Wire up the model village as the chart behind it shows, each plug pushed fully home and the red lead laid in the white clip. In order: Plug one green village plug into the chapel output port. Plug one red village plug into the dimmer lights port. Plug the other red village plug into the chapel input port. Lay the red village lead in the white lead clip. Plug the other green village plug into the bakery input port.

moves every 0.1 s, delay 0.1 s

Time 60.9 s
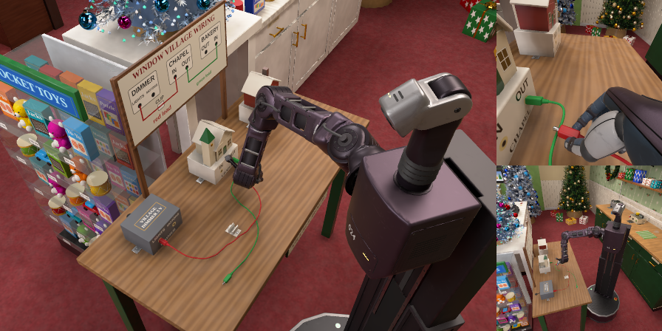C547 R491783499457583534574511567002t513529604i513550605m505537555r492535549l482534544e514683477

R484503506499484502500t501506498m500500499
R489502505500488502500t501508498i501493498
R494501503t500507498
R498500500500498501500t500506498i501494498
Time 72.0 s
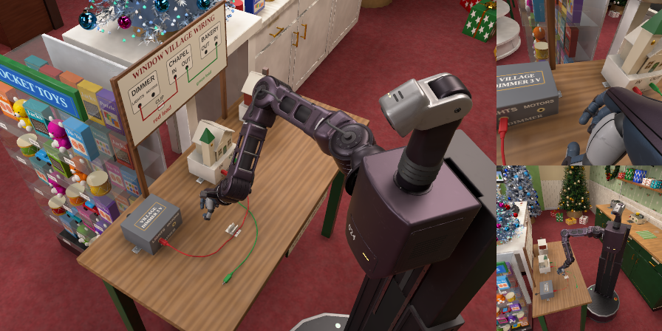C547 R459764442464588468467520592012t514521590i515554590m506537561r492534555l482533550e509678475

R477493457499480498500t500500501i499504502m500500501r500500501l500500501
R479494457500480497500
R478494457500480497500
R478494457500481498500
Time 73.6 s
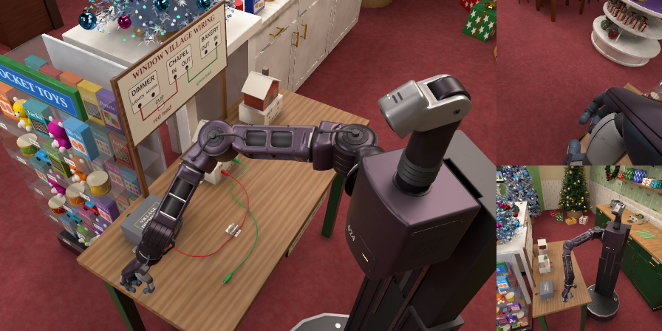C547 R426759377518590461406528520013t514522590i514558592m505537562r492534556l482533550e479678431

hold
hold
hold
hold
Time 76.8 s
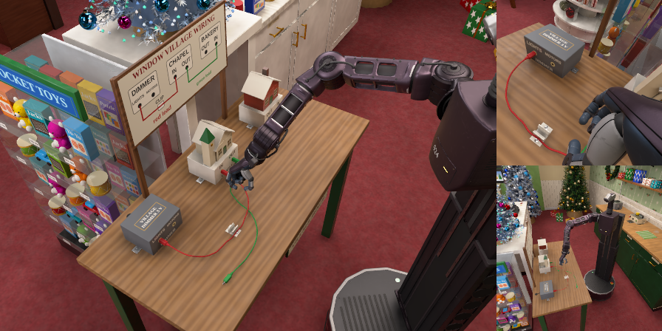C547 R490760464509590458413527540013t514522590i514558592m505537562r492534556l482533550e555678506

R501518500e500519501
R501524499e501526501
R501528499e500528499
R501529499e500527498
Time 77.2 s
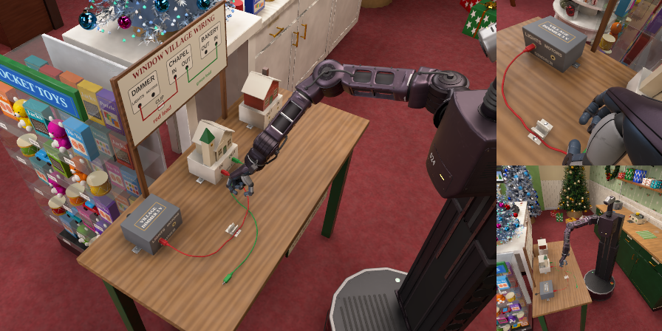C547 R490769464509590458413528540013t514522590i514558592m505537562r492534556l482533550e555687506

R501526499e500525499
R502523499e500524501
R502523499e501524501
R501521499e500522500
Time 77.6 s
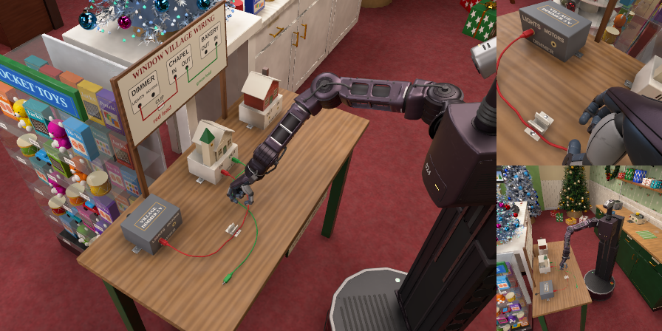C547 R490780464509590458413528540013t514522590i514558592m505537562r492534556l482533550e555697505

R501518499e500520501
R500511499e500515503
R501505500e500508502
hold
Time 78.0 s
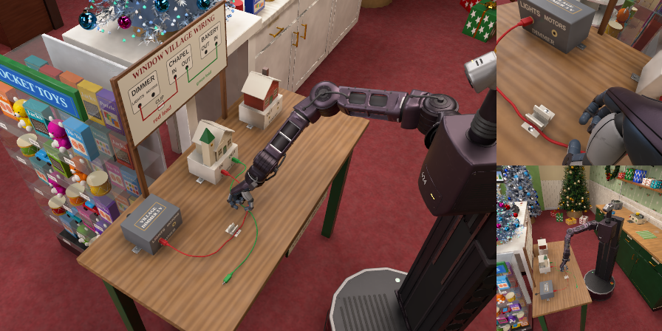C547 R490785464509590458413527540013t514522590i514558592m505537562r492534556l482533550e555704506

hold
hold
hold
R502502492502501504500
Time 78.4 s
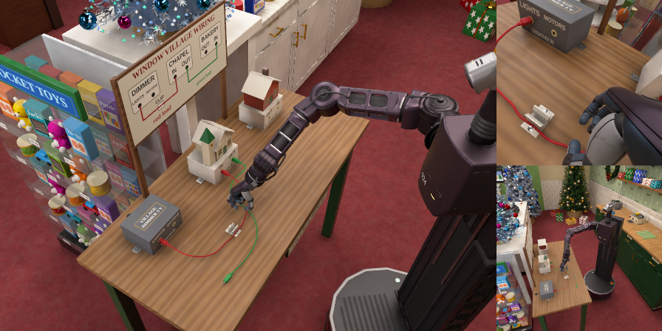C547 R490785464509590458413527540013t514522590i514558592m505537562r492534556l482533550e555703506

R503504485504502508500
R504508481506503512500
R503511482507503514500
R503515487507503514500
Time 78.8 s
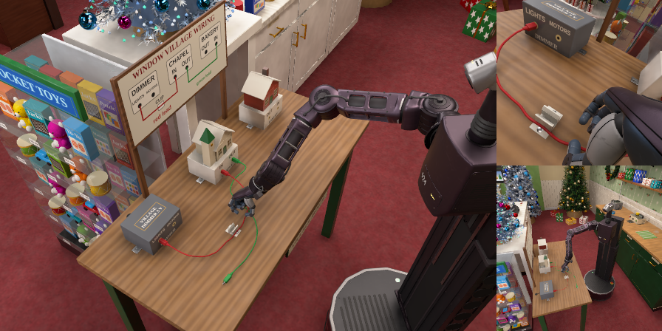C547 R491788459495594465411512545013t514522590i514558592m505537562r492534556l482533550e554707503

R502517492505503512500
R502517496503501507500
R501515498
R501511499
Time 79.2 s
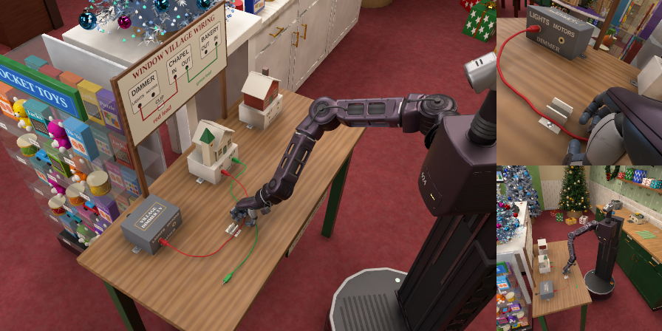C547 R491795457484594470412500547013t514522590i514558592m505537562r492534556l482533550e555714500

R501507499
hold
Rt501500500
hold
Rt501500501
R501502499
Rt500504501i500495501
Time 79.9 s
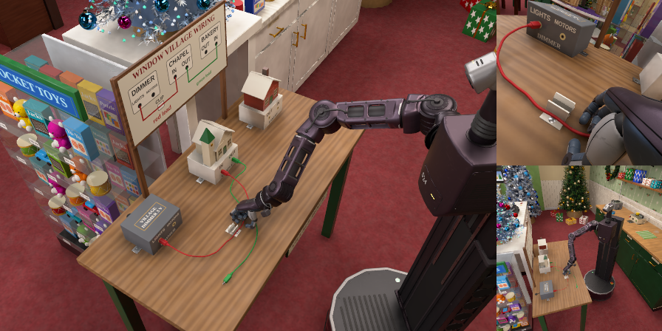C547 R491796457484594470412500547013t514522590i514557591m505537562r492534556l482533550e555715499

hold
Rt500504500
Rt500503500i501495500
Ri501495500
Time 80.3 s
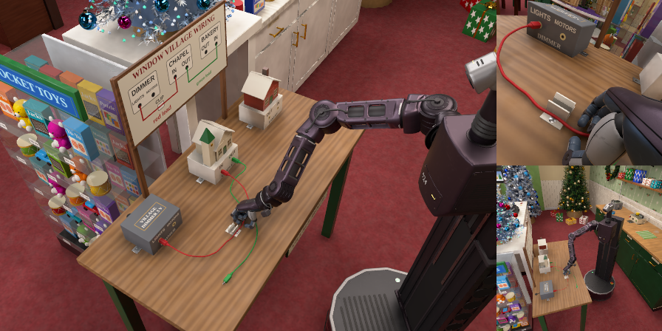C547 R491796457484594470412500547007t515525590i515553592m505537562r492534556l482533550e555715499

Rt499497500
Ri500495500
Ri500495500
hold
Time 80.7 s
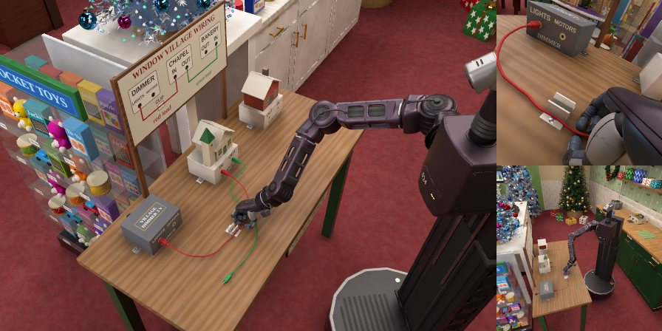C547 R490796457484594470412500547005t515525590i516547591m505537562r492534556l482533550e555715499

Ri501496500
Rt500502500i500499499r500500499l500500499
Rt500505499i501497498m500500498r500500498l500500498
Rt501507499i501495497m500500497l501500498
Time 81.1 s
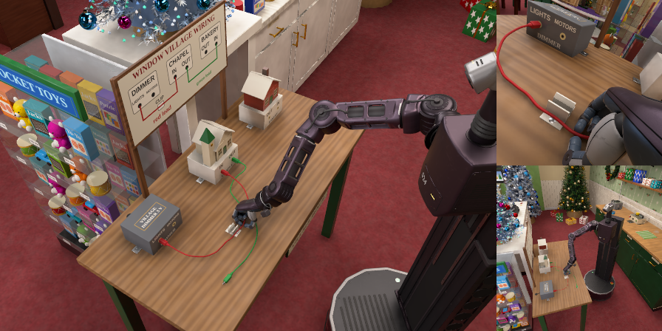C547 R491796457484594470412500547002t515526589i516543590m506537562r492534555l482533550e555716499

Rt500506499r500500497l501500498
Rt500505499i500496498m500500497l501501498
Rt500506499i500495498m500500497r500500498
Rr500500498l500500498
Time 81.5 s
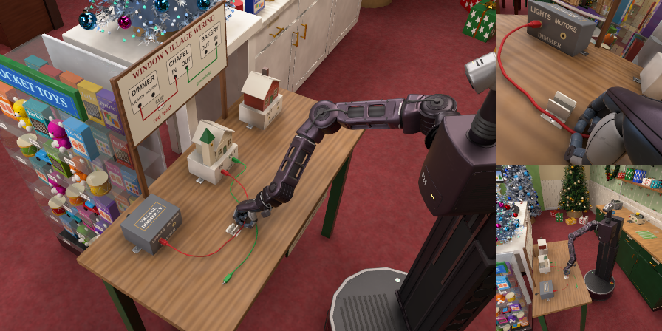C547 R491796457484594470412500547000t515528589i516542590m506537558r492534552l483533547e555716499

Ri501494497m500500497r500500498l500500498
R500501500t500507498r500500498
Rm500500498r500500498l500500498
Ri500494497m500500498r500500498
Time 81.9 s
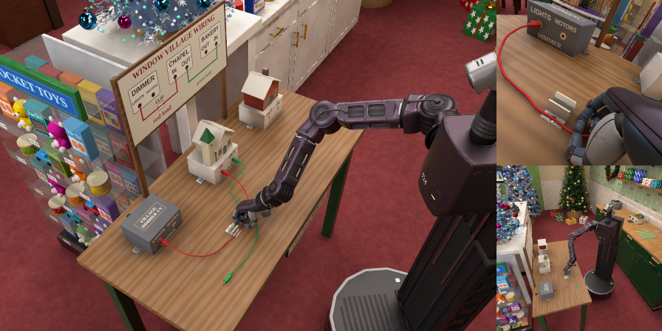C547 R491796457484594470412500547000t515529590i517541591m506537555r492534549l482533545e555716499

R500500500l500501498
R501497499m500501498r500501498
R502492499i500493496
R502482499i500494496l500501499
R503475499500500499500t500505498i500496497r499501500l500501500
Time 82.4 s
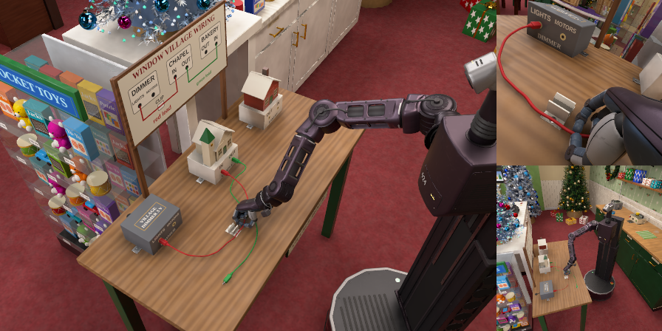C547 R491795457484594470412500547000t515529590i517541591m506538553r492535547l482534543e555713501

R501475501497500495500t500504499i500496498m500499501r499501501l500500501
R498482504495500490500m500499502
R495492507493500486500m500499503r500500502l500499502
R493501507493500486500i501496497
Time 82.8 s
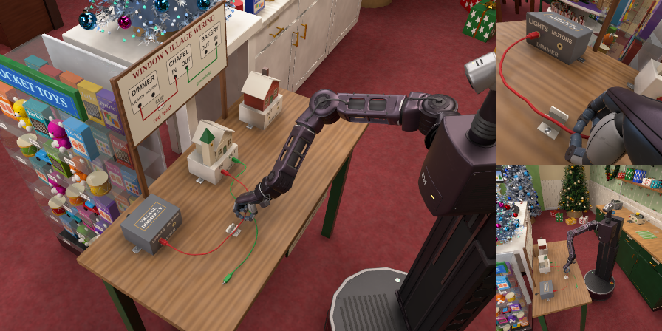C547 R491786458492594466412510547000t515529591i516541592m506537554r491536548l482535544e554706503

R494505506494500488500t500505498i501495497
R496506504495500492500t500504498i501496497
R499504501497500495500
hold
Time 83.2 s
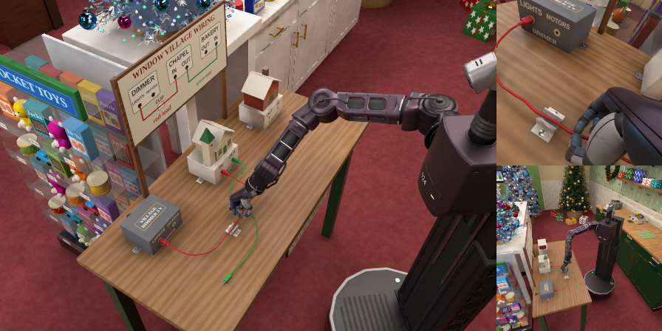C547 R489788460506590458415527545000t515529591i516541592m506537556r492535550l482534545e553707501

hold
hold
R500502501504500504500
R499505503507499506500
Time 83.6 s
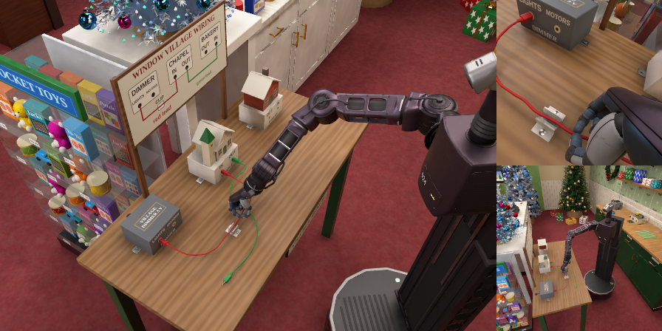C547 R489789460507590458415528545000t515529591i516542592m506537556r492535550l482534545e553707501

R499508502510499507500e497502492
R500509500511499506500
R501510498511499506500
R502510499509499506500
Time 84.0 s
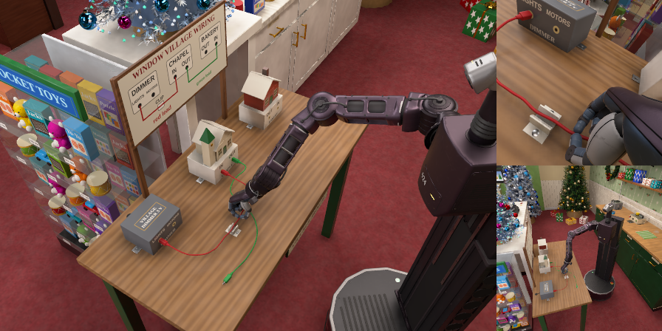C547 R488792461499596471413514547000t515529591i516542592m506537556r492535550l482534545e552708497

R501509499507500505500
R501507499506500504500
R501505499
hold
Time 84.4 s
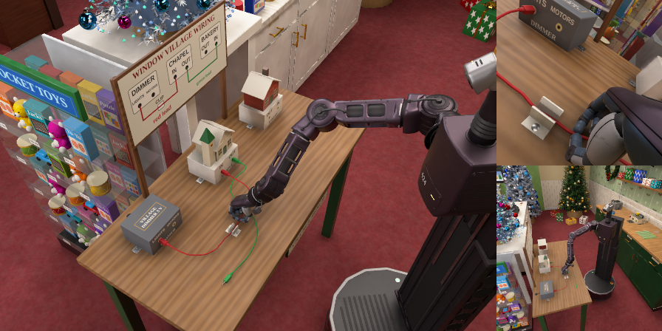C547 R488796461493598480412504547000t515529591i516542592m506537556r492535550l482534545e552711495

hold
Rm500500501
Rt500501499i500501499m500500502r500500501l501500501
Rt499495500i498511500m500501503r500498503l500500502
Rt499491500i497517500m500500504r500499503l501499504
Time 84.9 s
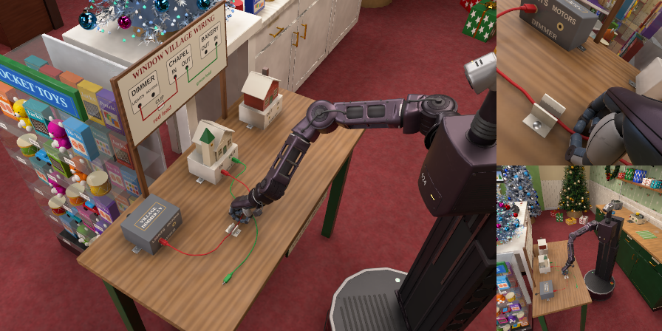C547 R488796461493598480412503547000t515528590i516544591m506537557r492535551l482534546e552711495

Rt500490501i498517500m500501503l500499504
Rt500491501r500500502
Rt500497500i499506500m500500503
Ri499504501r500500502
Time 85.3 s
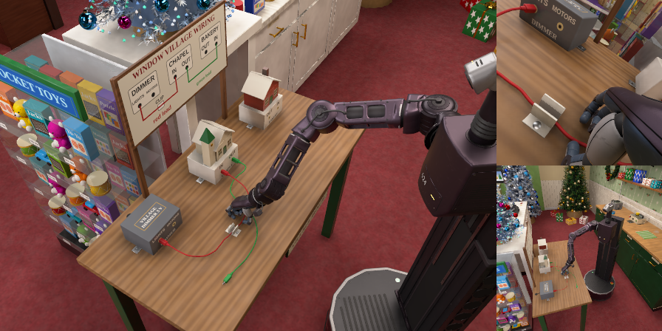C547 R488796461493598480412503547018t514518591i514560591m506538561r492534554l482533550e552711495

Rr500500502
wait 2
R500495500t499495500i499508500
R500490501499500500500
R499484503495501498500i499505500
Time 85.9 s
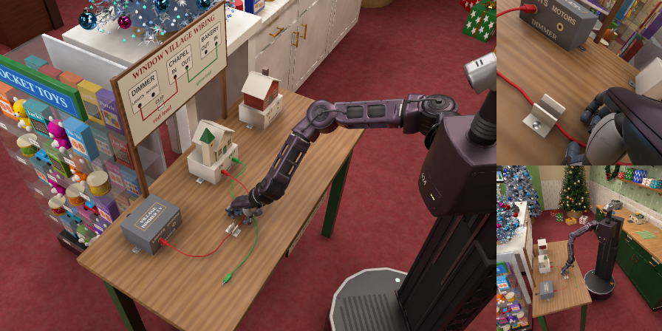C547 R488795461493598480412503547022t514517590i513565592m506537563r492534556l482533550e552710496

R499480504491501495500t500498500i500499500
R498477506489501493500
R497478507488501493500
R497482507490501494500i500499500
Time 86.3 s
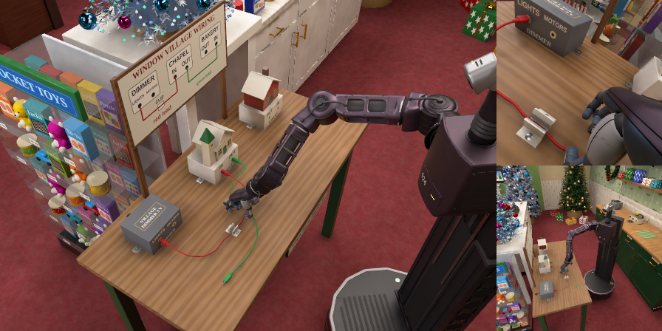C547 R487787463499595469413515547025t513514590i513566591m506537563r492534556l482533550e553704501

R498486506492500496500
R499492502495500498500
R500497501
R501499499
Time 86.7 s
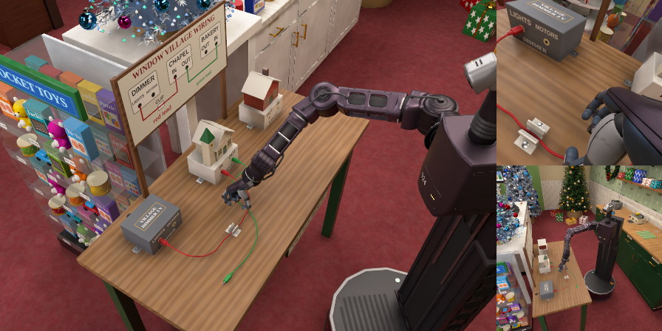C547 R486783465504591459414524546025t513513590i513566592m506537563r492534556l482533550e554702504

hold
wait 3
Rt500498503i499502504
Rt501493510i499510511
Rt500484513i499518512
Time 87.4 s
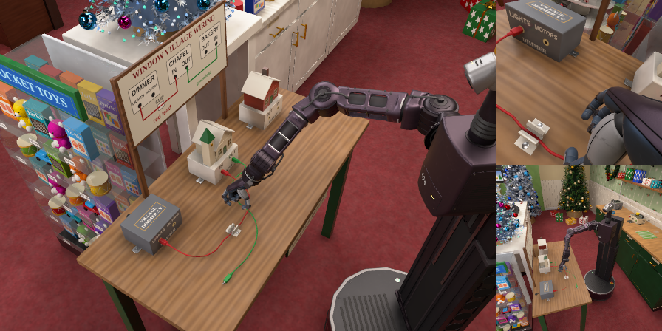C547 R486783465504591459414524546029t514511594i512569596m506537563r492534556l482533550e554702504

Rt500479510i500519508
Rt501484504i501512502
Rt499492500i501505500
Rt499496499
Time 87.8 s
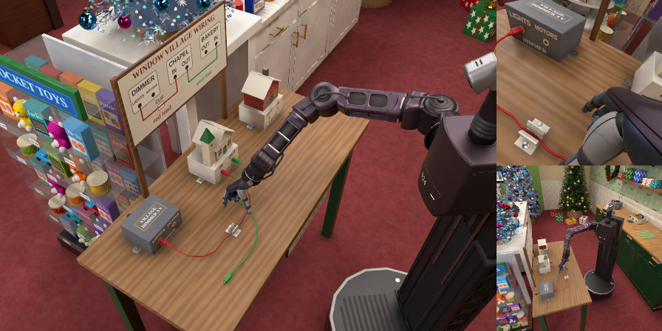C547 R486783465504591459414524546059t514491604i512589604m506537563r492534556l482533550e554702504

hold
R501498497t499508501i500495502
R501494487t500516501i500489501
R502489475500500501500i500489501
R503488462499502505500t500511500i500488500
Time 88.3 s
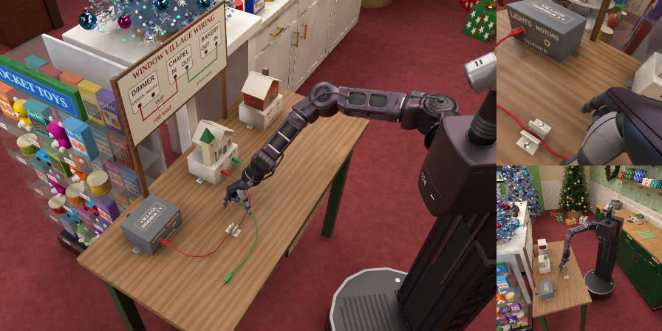C547 R486781462504591459414524546046t513501605i513581606m506537563r492534556l482533550e553701502

R503491454498504508500t500510500i500488500
R504495451498505510500t500507500i500489500
R504497450498505510500t500505500i500495500e493508474
R504499450497505511500t500501500e493511470
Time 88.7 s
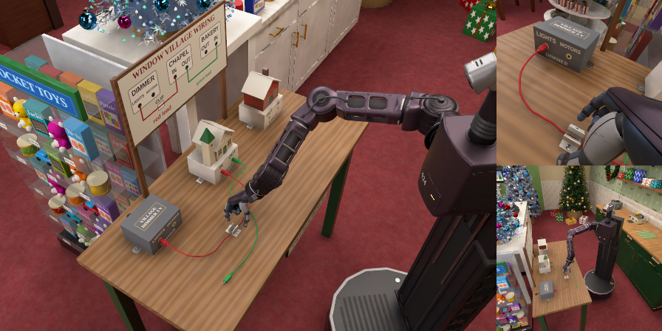C547 R487778444492590457415516550028t513511605i513567605m506537563r492534556l482533550e550703494

R504500449497505511500t500505499i500495499m500500499r500500499l501500499
R504503449497505511500t500499500i500498500r500500499l501500500
R504506451497505510500t500505499i500493499
R504510462498505509500t500499500i500501500r500500501l500500501
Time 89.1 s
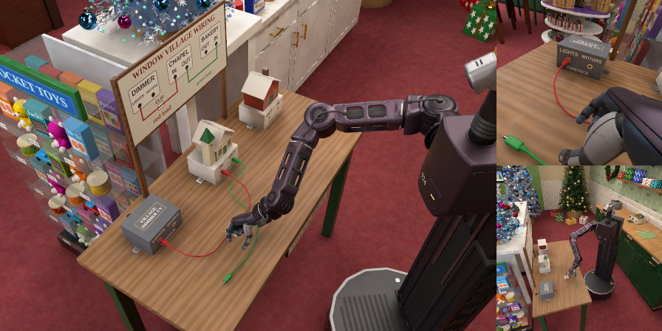C547 R487779424476586455417505555024t513514604i513564605m506537562r492534555l482533549e548710480

R503512473499504507500i500502500m500500501
R502509486499502504500
hold
hold
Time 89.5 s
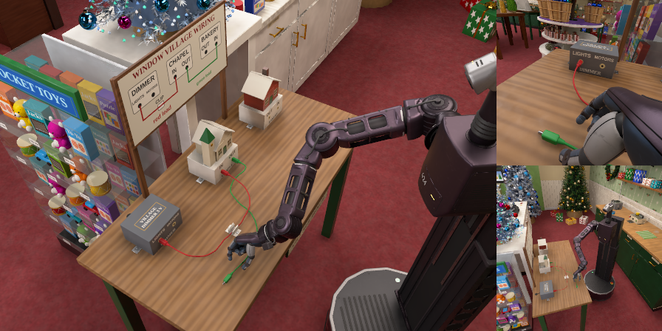C547 R488783415467583455419500559024t513514604i513565605m506537563r492534556l482533550e549715473

hold
hold
R496502495t500505500i500495500
R490505491
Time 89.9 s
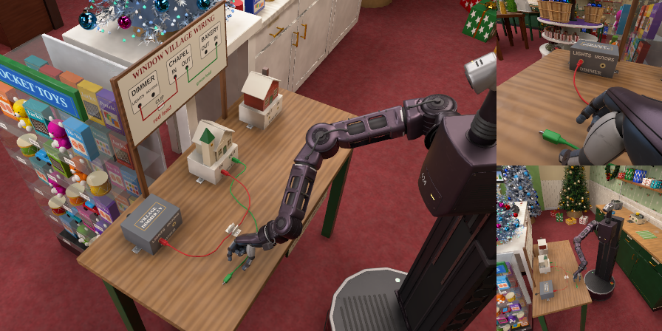C547 R487783414467583454419500559024t513514604i513565605m506537563r492534556l482533550e550715472

R487510488
R487513488500501500500t500504500i500496500
R492515491i500496500
R496514495t500503500
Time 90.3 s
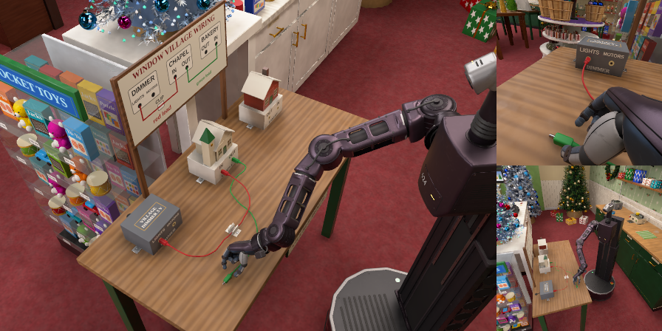C547 R482788410467583455419501559016t513520604i513559605m506537563r492534556l482533550e552720462

R499512498t500503500i500496500
R500509499t500504500i500496500
R501505500i500496500
Rt499504500i500496500
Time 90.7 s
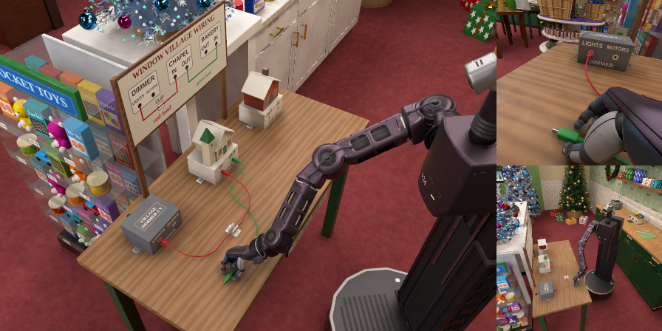C547 R481792410467583455419500559010t513523604i513555605m506537563r492534556l482533550e554723459

Rt499503500i500496500
Rt499503500i500496500
Rt500504500i500496500
Rt500504500i500496500
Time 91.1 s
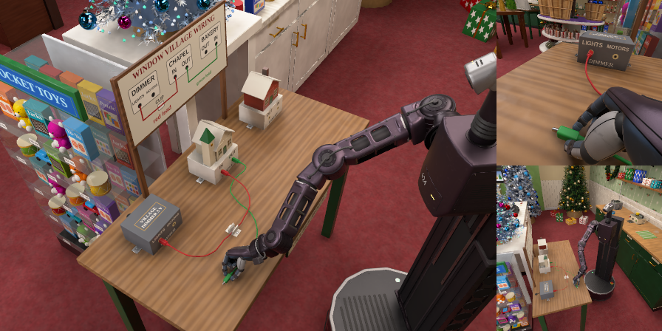C547 R481792410467583455419500559005t512526604i513551605m506537563r492534556l482533550e554723459

Rt501500500i500499500
Rt501505498i501494498m500500499r500500499l500500499
Rt501511497i502489496m500500497r500500497l500500498
Rt501514495i502487495
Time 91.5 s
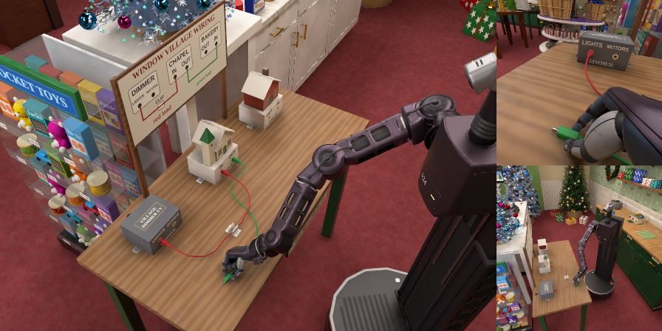C547 R481792410467583455419500559003t513527604i513549605m506537562r492534555l482533549e554723459

Rm500500497l501500498
Rt501514495i502486495m500500497r500500498l501501498
Rr500500498
Rt501513496m500500497r500500498l500500498
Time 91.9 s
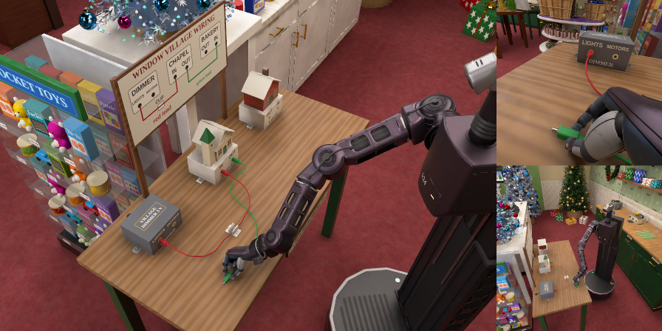C547 R481792410467583455419500559002t513528604i513549605m506537558r492534552l483534547e554723459

Rr500500498l500500498
hold
R501497500m500500498r500500498l500500498
R503485501499502499500
R505470504498504497500
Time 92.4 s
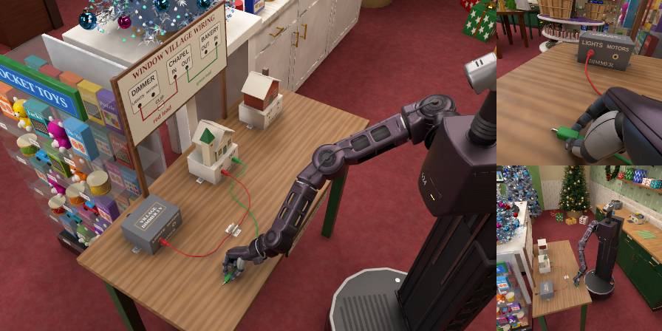C547 R481792410467583455419500559002t512528604i513548605m506537556r492534550l482534545e553723460

R512459513496507495500m500500498r500501498l500501499
R519456521495509494500
R527459529494510493500
R530466532494510492500
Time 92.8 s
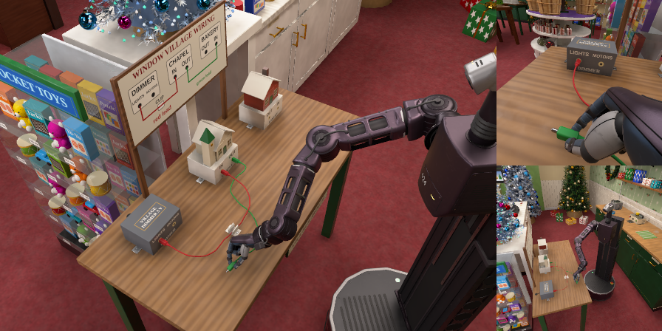C547 R487776416468582453426509567002t512528604i513548605m506537554r492534548l482535543e548710477

R532471537494511491500e501476546
R533476539494511491500r500501499l500501499e503470542
R534481541494510492500e506465541
R534484543494510492500e511471543
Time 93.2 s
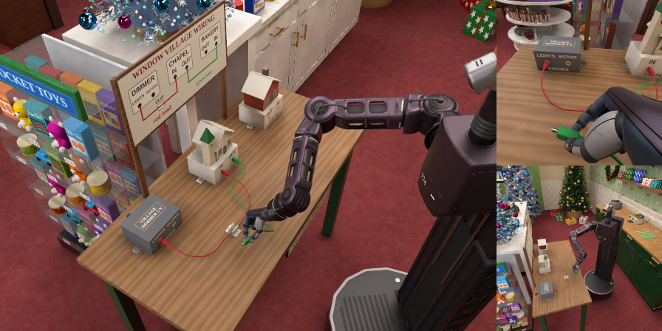C547 R499765430470581450439523576002t512528604i513548605m506537553r492535547l482535543e549699494

R534486545495511491500e516479545
R532488546495511491500
R532490547494511491500
R530491547494511492500
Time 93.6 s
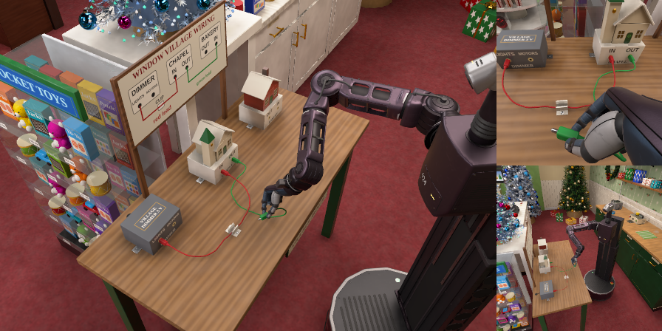C547 R512760448471580448453535581002t512528604i513548605m506537553r492535547l482536542e557692513

R528492549494511492500
R526493550494511492500
R525494551494512493500
R522495550494513495500
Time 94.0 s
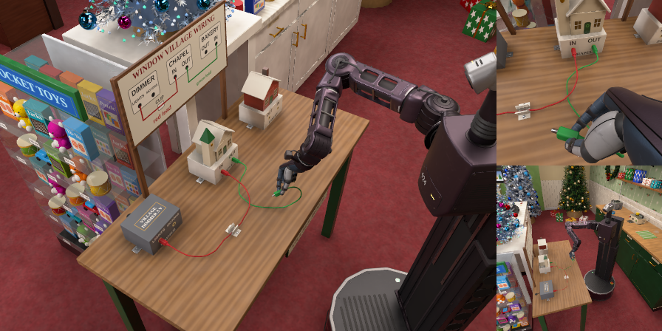C547 R523757468471579446470547583002t512528604i513548605m506537553r492535547l482536542e573691531

R519497550493515497500e548498535
R517500549493517499500
R516503548494518500500
R516504550495519501500
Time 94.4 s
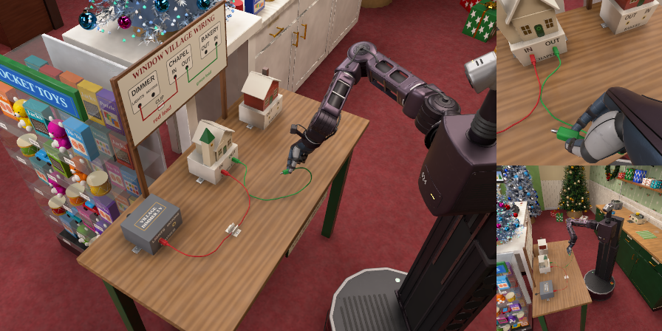C547 R530756489461574445490556583002t512528604i513548605m506537553r492535547l482536542e593692543

R515505550497519501500
R514507552499519501500
R513509552500518501500
R512510552502516501500
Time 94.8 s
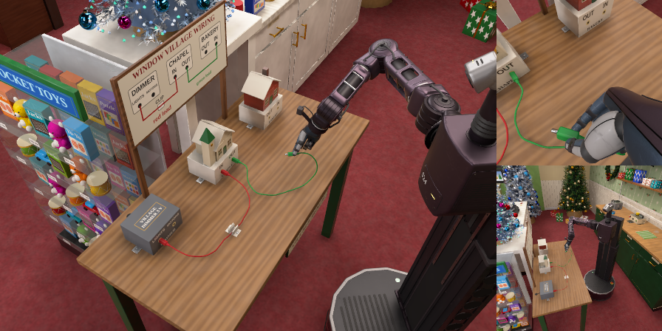C547 R536759510447571454510559580002t512528604i513548605m506537553r492535547l482536542e610693548

R511511551504515500500
R509511551506514499500
R508512551507513498500
R508512551508512498500
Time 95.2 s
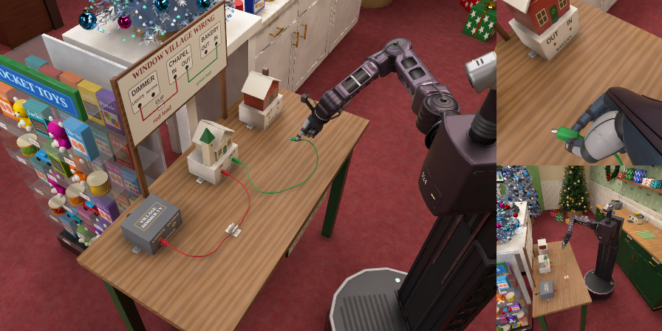C547 R540763531439573470527555579002t512528604i513548605m506537553r492535547l482536542e618693549

R507513551509511498500
R505514551510510497500
R504515550510508496500t503514496r499501500
R503516551511508496500
